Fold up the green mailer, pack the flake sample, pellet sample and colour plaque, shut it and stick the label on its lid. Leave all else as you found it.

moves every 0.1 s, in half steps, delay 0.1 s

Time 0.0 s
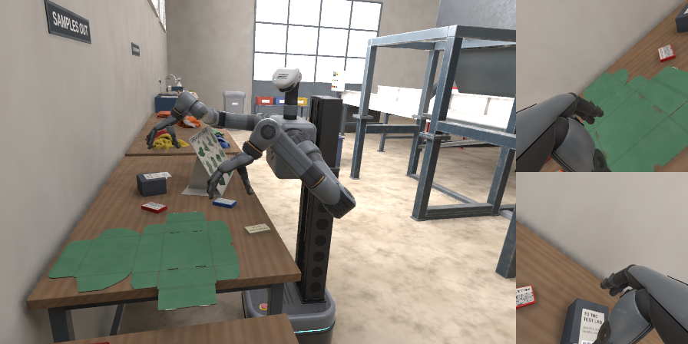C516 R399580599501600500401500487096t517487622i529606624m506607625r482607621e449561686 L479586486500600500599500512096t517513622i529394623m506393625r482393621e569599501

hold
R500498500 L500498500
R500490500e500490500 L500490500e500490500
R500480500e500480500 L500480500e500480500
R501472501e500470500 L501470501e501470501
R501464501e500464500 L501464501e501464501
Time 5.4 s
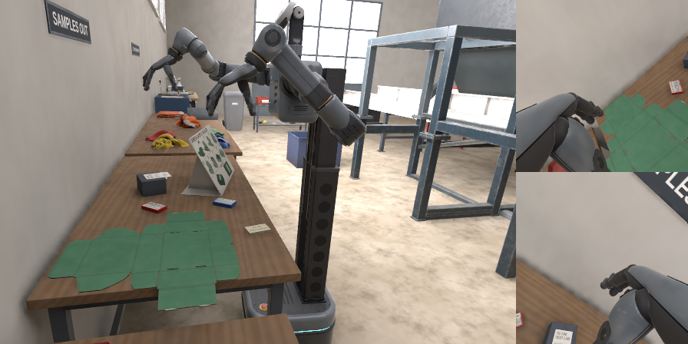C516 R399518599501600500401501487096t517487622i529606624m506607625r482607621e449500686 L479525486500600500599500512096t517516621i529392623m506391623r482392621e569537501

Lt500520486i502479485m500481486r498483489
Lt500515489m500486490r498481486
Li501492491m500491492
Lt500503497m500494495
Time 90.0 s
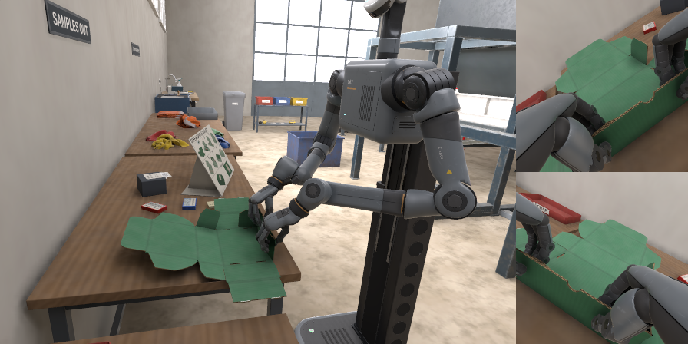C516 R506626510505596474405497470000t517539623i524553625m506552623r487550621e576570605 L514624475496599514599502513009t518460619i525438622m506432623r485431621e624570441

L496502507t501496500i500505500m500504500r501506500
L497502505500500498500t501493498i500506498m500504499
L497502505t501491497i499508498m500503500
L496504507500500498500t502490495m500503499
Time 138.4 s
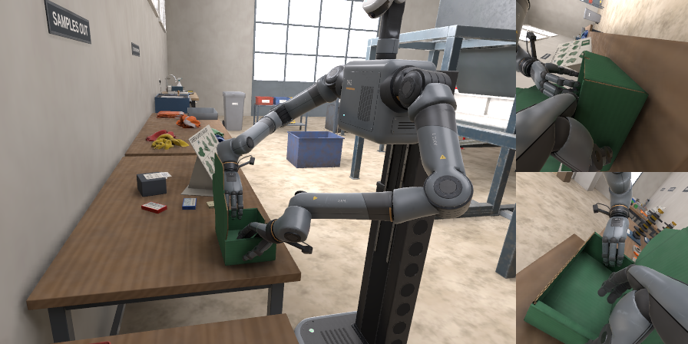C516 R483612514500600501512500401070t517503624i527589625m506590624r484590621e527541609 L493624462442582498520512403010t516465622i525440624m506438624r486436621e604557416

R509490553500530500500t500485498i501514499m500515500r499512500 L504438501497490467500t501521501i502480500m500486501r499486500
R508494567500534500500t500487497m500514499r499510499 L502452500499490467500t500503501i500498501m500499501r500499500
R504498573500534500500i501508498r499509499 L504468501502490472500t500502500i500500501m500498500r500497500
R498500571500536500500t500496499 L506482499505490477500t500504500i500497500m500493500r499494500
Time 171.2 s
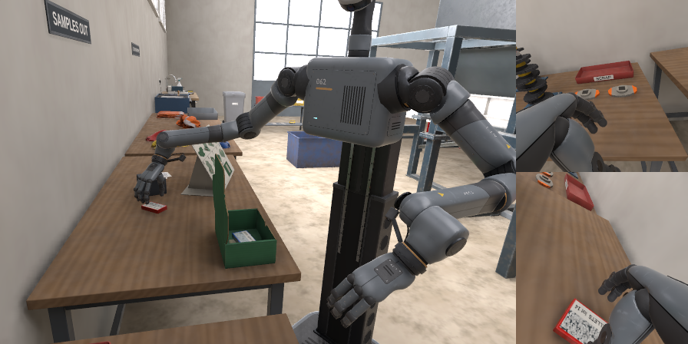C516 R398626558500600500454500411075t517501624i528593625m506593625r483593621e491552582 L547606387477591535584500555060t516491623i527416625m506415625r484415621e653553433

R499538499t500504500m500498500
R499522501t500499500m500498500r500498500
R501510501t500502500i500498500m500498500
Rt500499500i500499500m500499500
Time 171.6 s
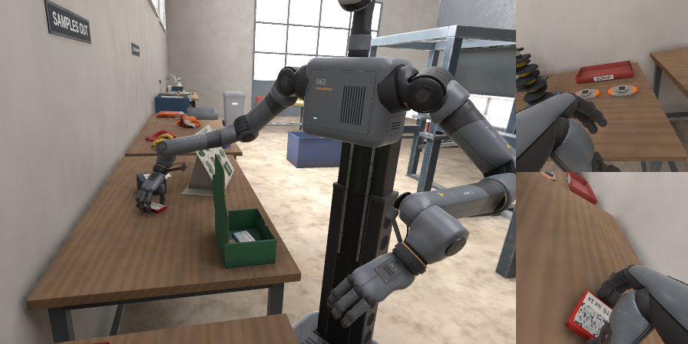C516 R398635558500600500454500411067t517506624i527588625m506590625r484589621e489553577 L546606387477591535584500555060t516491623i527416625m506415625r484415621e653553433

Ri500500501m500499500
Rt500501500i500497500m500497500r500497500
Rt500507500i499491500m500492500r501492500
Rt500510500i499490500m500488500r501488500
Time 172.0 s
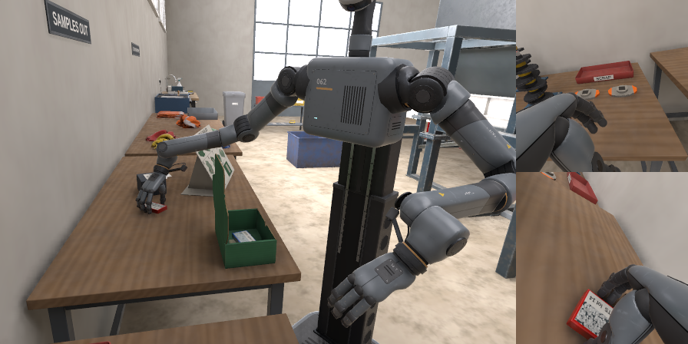C516 R399635558500600500454500411066t517506624i527587625m506588625r484588621e489554577 L547606387477591535584500555060t516491623i527416625m506415625r484415621e653553433

Rt500510500i499489500m500488500r501488500
R500500500t500504500i500499500m500495500r500495500
Rt500502500i500499500m500501500r500500499
Rt500510499i500497499m500500499r500499500
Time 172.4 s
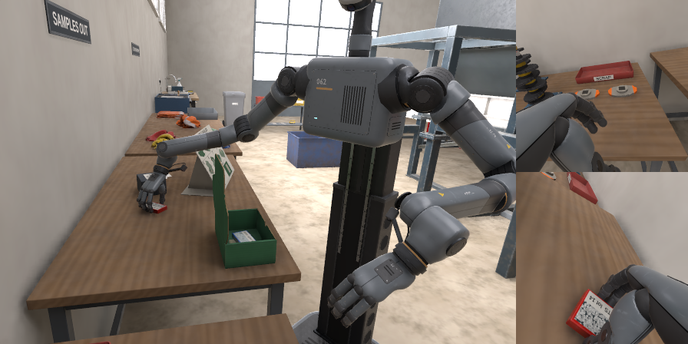C516 R399635558500600500454500411052t517510624i526579625m506578625r485577621e489554577 L547606387477591535584500555060t516491623i527416625m506415625r484415621e653553433

Rt500516498i499492499m500498499
Rt500516498m500496499r500499500
Rt500517498i499489499m500494499r500498500
Rm500493499
Rt501516498
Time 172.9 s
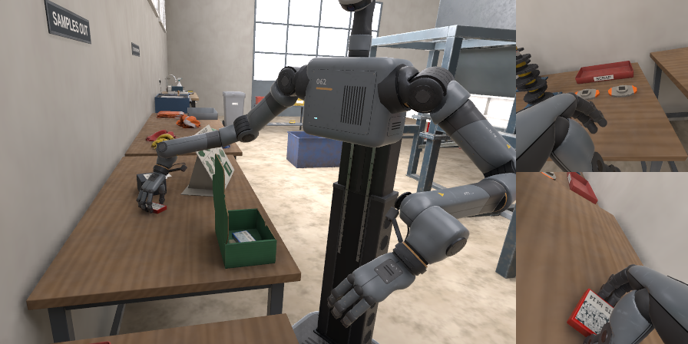C516 R399635558500600500454500411050t517512624i526578625m506579625r485579621e489554577 L547606387477591535584500555060t516491623i527416625m506415625r484415621e653553433

Rm500494499
R500494500
R500462500
R504430498500502500500
R525432491500508500500
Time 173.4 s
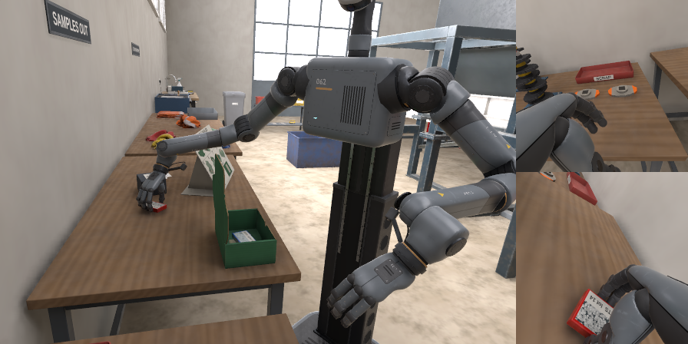C516 R399632558500600500454500411050t517512624i526578625m506578625r485579621e490553579 L546606387477591535584500555060t516491623i527416625m506415625r484415621e653553433

R549454480500512500500
R568466471500518500500
R581470466500522500500
R585470467499522499500
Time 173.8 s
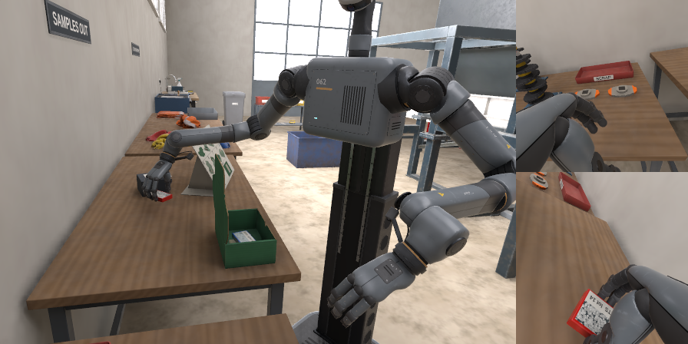C516 R410619553500600501444500417050t517512624i526578625m506578625r485579621e509554593 L546606387477591535584500555060t516491623i527416625m506415625r484415621e653553433

R587470469499522499500
R587472472500522500500
R583474473500522500500
R549484483
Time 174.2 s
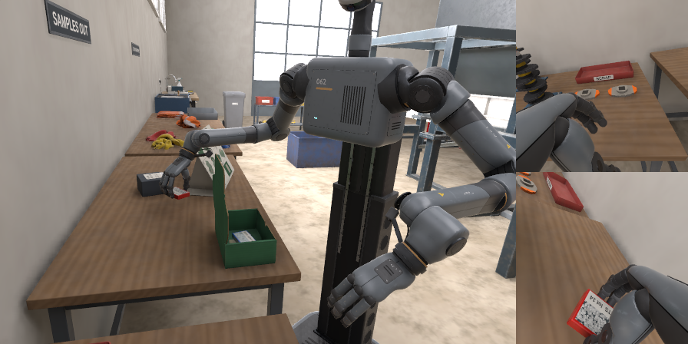C516 R429613547500600501430500429050t517512624i526578625m506578625r485579621e529556597 L546606387477591535584500555060t516491623i527416625m506415625r484415621e653553433

R514496494499504499500
Rt502517498r500497499
R497502500
hold
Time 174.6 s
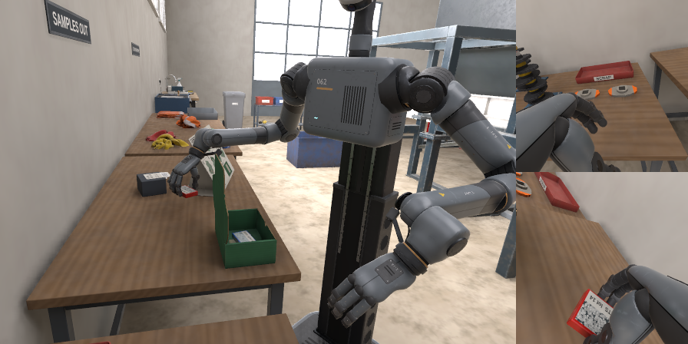C516 R433611546500600500427500432050t517512624i526578625m506578625r485578621e531556596 L546606387477591535584500555060t516491623i527416625m506415625r484415621e653553433

R500498497500498500500 B500500499
L500500500 B499500497
R497500494 L496500502 B499500495
R495500493 L492500503500502500500 B498500493
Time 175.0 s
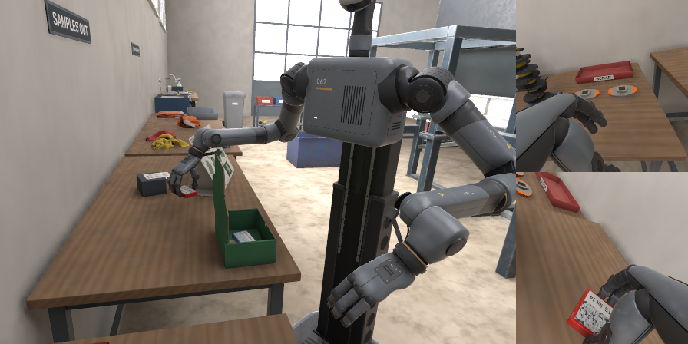C516 R433611546500600500428500431050t517512624i526578625m506578625r485578621e531556597 L546606388477591535584500554060t516491623i527416625m506415625r484415621e653553433

R495500490500498500500 L492500503 B498500492
R495500485 L493500502500502500500 B497500490
R492498479500498500500 L494500500 B496500489
R490498478500496500500 L496500502 B496500488
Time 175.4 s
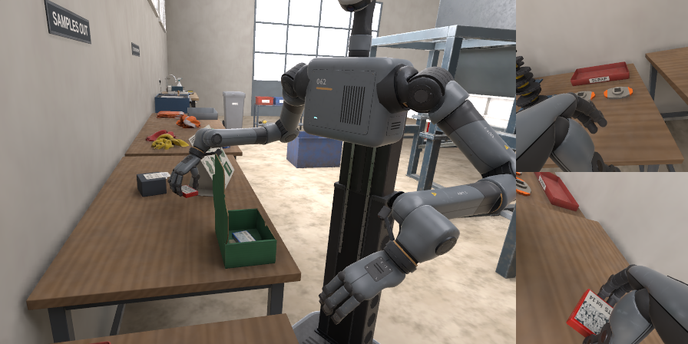C516 R434611547500600500426500432050t517512624i526578625m506578625r485578621e532557598 L542606390479591536586500551060t516491623i527416625m506415625r484415621e650553431

R488498474500496500500 L495498503500502500500 B496500486
R488500468500496500500 L493498502 B496500485
R486500467500494500500 L494500501 B495500483
R486498463499494502500 L496500502 B494500482
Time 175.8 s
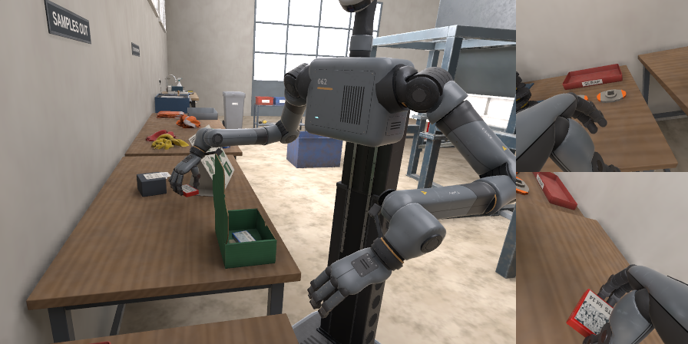C516 R434611549501600500426501433050t517512624i526578625m506578625r485578621e532558600 L536606394481591538589500546060t516491623i527416625m506415625r484415621e646554428

R485498460499494502500 L496500502500502500500 B494500481
R484500458500494500500 L498500503 B494500481
R482500454500492500500 L496500502 B494500480
R481498452500492500500e469512478 L496500502 B493500479
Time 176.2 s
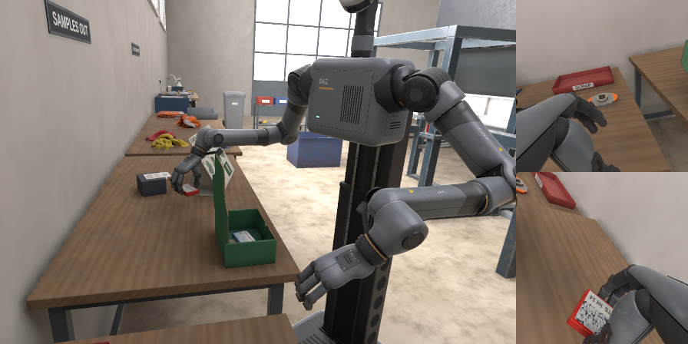C516 R434611550500600500425500434050t517512624i526578625m506578625r485578621e533560601 L531606398483591539591500541060t516491623i527416625m506415625r484415621e643554427

R480498452500492500500 L496500502 B493500477
R481498449499492502500 L498500503500502500500 B493500477
R480498449499492502500 L499500502 B493500477
R480500445500492500500 L497500501 B493500477
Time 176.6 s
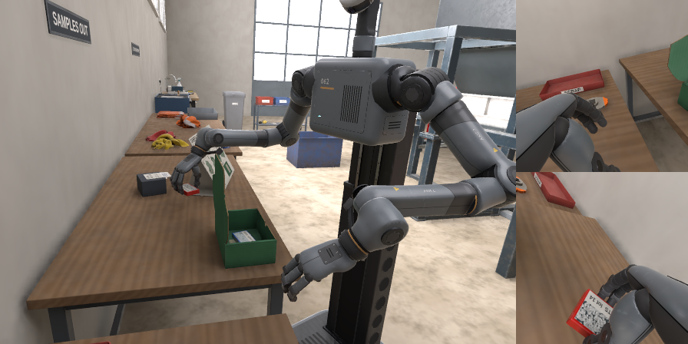C516 R434611552500600500425500434050t517512624i526578625m506578625r485578621e533563602 L524606405486591540594500533060t516491623i527416625m506415625r484415621e638554424

R478500443500492500500 B493500476
R477498443500490500500 B492500476
R478498445500490500500 B492500475
R480498444499492502500 L501498503 B493500476
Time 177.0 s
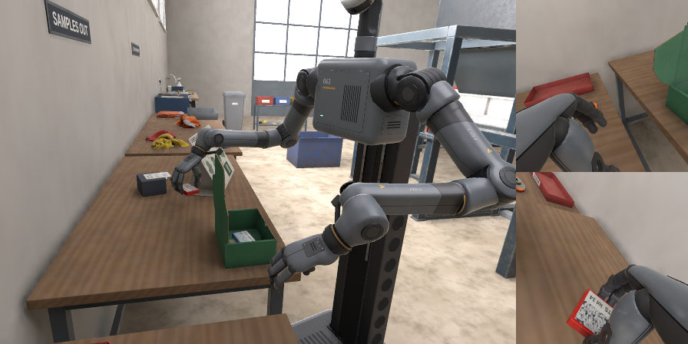C516 R434611552501600500425500434050t517512624i526578625m506578625r485578621e533564602 L518606412489591541597500526060t516491623i527416625m506415625r484415621e633554422

R480500443499492502500 B493500476
R477500442500490500500 L501500498 B492500477
R478498442500490500500 B493500477
R481498444500492500500 B493500478
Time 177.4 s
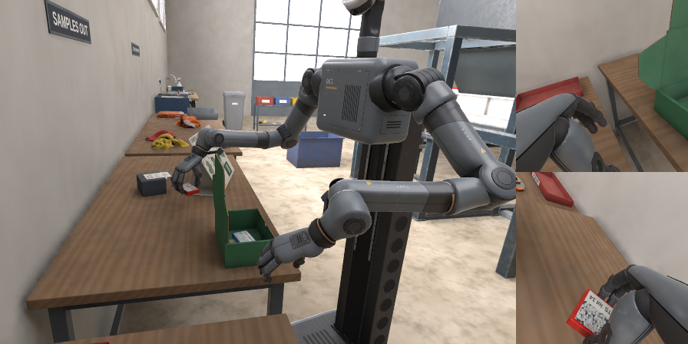C516 R434612553500600500425500434050t517512624i526578625m506578625r485578621e534564602 L514606418492591541598500520060t516491623i527416625m506415625r484415621e630554421

R481500447500492500500 L503500499 B493500479
R480498447500490500500 L503500497 B494500480
R481498448500492500500 L503500497 B494500480
R482500449500492500500 L503500499500498500500 B494500481
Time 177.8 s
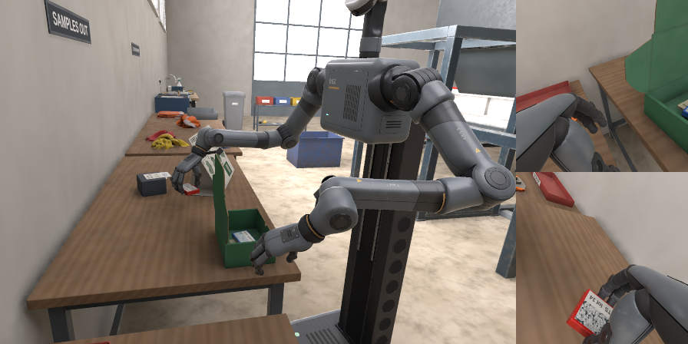C516 R434611552500600500425500434050t517512624i526578625m506578625r485578621e533564601 L510605425495591542599500512060t516491623i527416625m506415625r484415621e625554420

R484500454499492502500 L503500497 B495500483
R485498455499494502500 L505500497 B495500484
R486498458500494500500 L503500497 B495500485
R487498461500494500500 L503500497500498500500 B496500486
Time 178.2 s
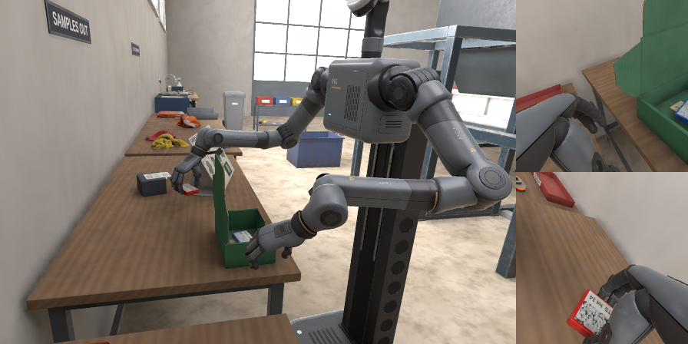C516 R434611551500600500425500434050t517512624i526578625m506578625r485578621e534564600 L508606429497591542600500508060t516491623i527416625m506415625r484415621e623554420

R490498464500494500500 L504500495 B496500488
R491500466500494500500 L505500495 B497500490
R491500471500494500500 L505498495 B497500491
R492498473 L505500495500498500500 B498500493
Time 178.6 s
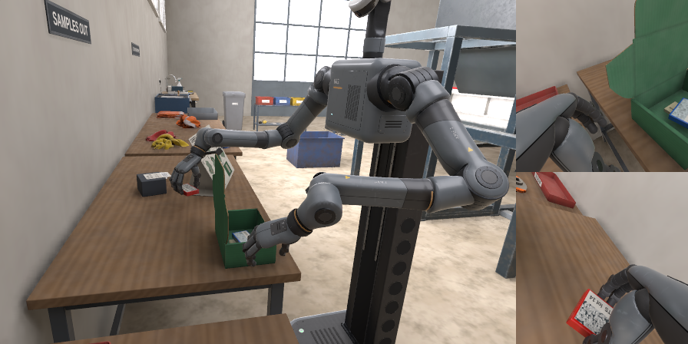C516 R434611550500600500426501433050t517512624i526578625m506578625r485578621e533563598 L507606433498591542600500505060t516491623i527416625m506415625r484415621e621553419

R495500480500498500500 L505500495 B498500495
R494498482500498502500 L505500495500498500500 B499500497
R497498485500498502500 L505500495 B499500498
R498500489500498500500 L505500495
